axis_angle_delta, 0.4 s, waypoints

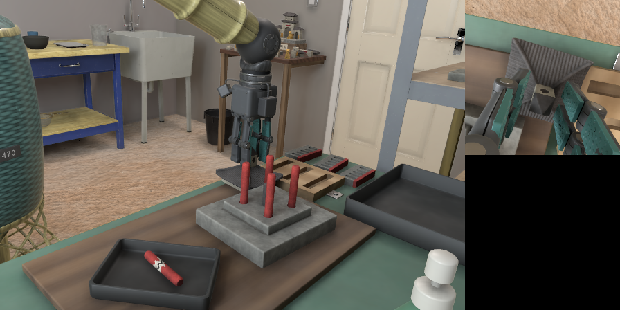R 679 233 83, 0 0 -100, 34 94 0, 40. Camera 1028 -505 387, -44 83 -36, 87 48 5

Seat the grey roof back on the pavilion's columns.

position: 0.1 0.0 0.0; gripper: 0.0
